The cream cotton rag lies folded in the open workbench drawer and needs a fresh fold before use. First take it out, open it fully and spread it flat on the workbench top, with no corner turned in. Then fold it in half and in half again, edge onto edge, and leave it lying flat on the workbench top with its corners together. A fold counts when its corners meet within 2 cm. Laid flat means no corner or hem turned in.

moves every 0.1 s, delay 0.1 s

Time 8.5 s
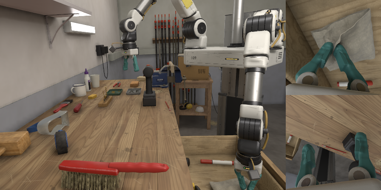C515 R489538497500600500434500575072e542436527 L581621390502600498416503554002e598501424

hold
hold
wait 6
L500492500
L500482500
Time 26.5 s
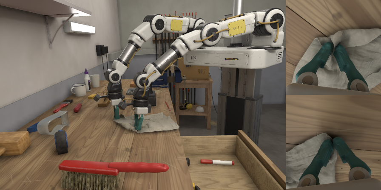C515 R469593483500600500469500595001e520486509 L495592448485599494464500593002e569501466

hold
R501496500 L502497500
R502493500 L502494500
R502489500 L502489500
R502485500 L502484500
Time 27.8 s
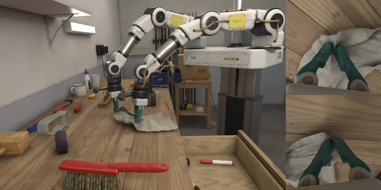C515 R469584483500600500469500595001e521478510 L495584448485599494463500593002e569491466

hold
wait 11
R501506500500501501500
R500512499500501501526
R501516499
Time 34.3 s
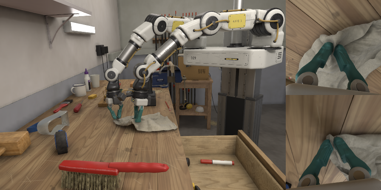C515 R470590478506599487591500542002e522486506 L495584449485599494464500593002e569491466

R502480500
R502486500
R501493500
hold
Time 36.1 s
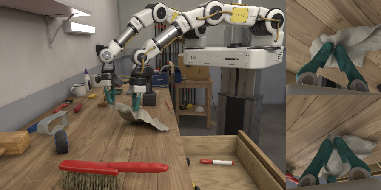C515 R466568471504598483542513590002e522473510 L494568442485599495465499594002e570482462

R494471488501467511500 L499472488499501502500
R494471487501467512500 L499472488498501503500
R493471486502468512500 L499472487498501504500
R492472485502468513500 L498472486498501504500
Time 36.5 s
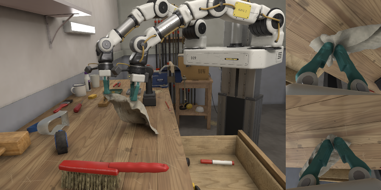C515 R463557466497599484494516599002e524467510 L493557437482598494467500594002e572475461

R492473483503468514500 L498473485498501504500
R491475481503469514500 L496474485498501504500
R490476479503470515500 L496476483497501504500
R490477477503470516500 L495477482497501505500
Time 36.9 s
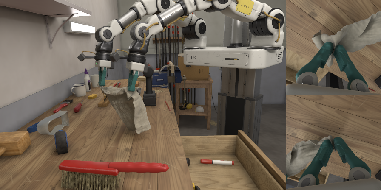C515 R459546459486598483449508586002e526464510 L491546431476597491468501595002e575469459

R489478476504470518500 L495479481497501505500
R488479475504471518500 L495480480497501506500
R487481474504471519500 L495481478496501506500
R487482473504471519500 L494482479496500505500
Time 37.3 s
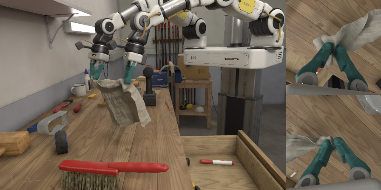C515 R454537449471593478418488557002e528464508 L489537423470594488469503595002e576467457

R488483472504472519500 L494483479496500505500
R488482472504472519500 L494483479496501505500
R488484474503474518500 L495484480497501505500
R489484477503477517500 L495485482497501505500
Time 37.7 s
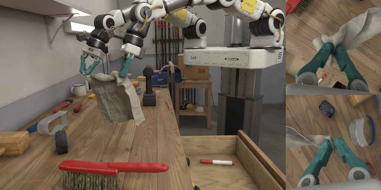C515 R449530437459585468409463519002e528468506 L486530414463591482470506595002e577469454

R492488482502482513500 L497488486497500504500
R496492488501488508500 L499492492498500503500
R499495495500494504500 L501495496
L501497499
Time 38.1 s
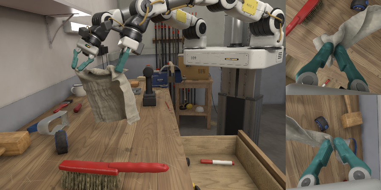C515 R445526429453578458416447494002e526473504 L484526408458589479470508595002e577470452

L502499501
hold
hold
hold
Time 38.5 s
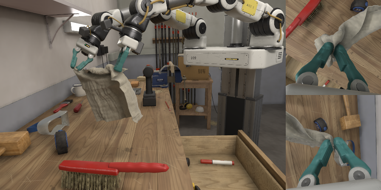C515 R445525428453577457416446493002e526473504 L484525407458588479470508595002e577471452

hold
R503499502 L503499501
hold
R502499502
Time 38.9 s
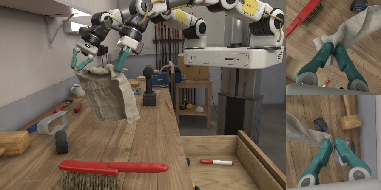C515 R445525428453577457416446493002e526473505 L484525407458588479470508595002e577471452

hold
hold
hold
hold
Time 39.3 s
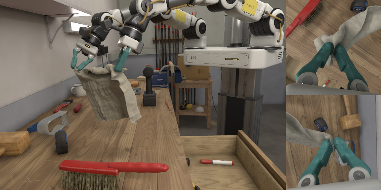C515 R445525429453577457416446493002e526473505 L484525407458588479470508595002e577471452

hold
L503499501
hold
hold
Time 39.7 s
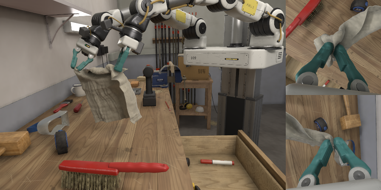C515 R445525429453577457416446493002e526473505 L484525407458588479470508595002e577470452

L502499501
hold
hold
hold
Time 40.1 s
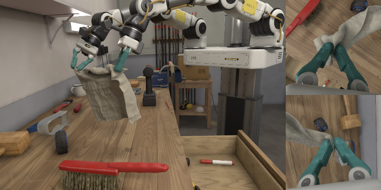C515 R445525429453577457416446493002e526473505 L484525407458588479470508595002e577470452

hold
hold
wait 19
L503499501
R501499502 L504499500
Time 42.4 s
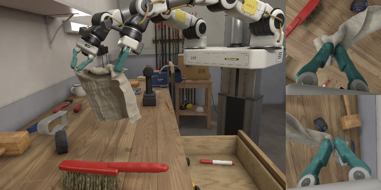C515 R445525429453577457416446493002e526473505 L484526407458588479470508595002e577470452

hold
R500499503 L505499499
hold
R500499502 L505499500
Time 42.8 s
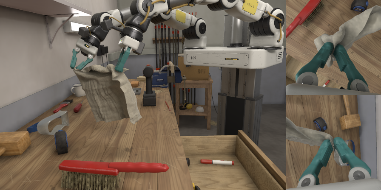C515 R444525429453577457416446493002e526473505 L485526407458588479470508595002e578469452

R501499502 L504498500
R501499502
hold
hold
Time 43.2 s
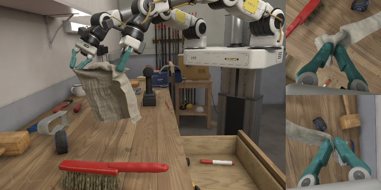C515 R444525429453577457416446493002e526474505 L485525407458588479470508595002e578468451

hold
hold
hold
hold
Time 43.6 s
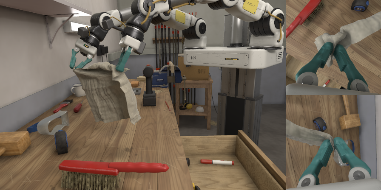C515 R444525429453577457416446493002e526474505 L485525407458588479470508595002e578468451

hold
hold
hold
hold
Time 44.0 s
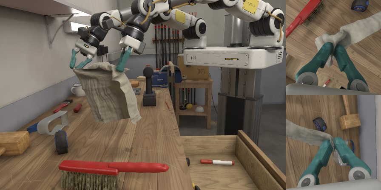C515 R444525429453577457416446493002e526474505 L485525407458588479470508595002e578468451

hold
R501498502 L503499500
R500498503 L504499499
R500499503 L505499499
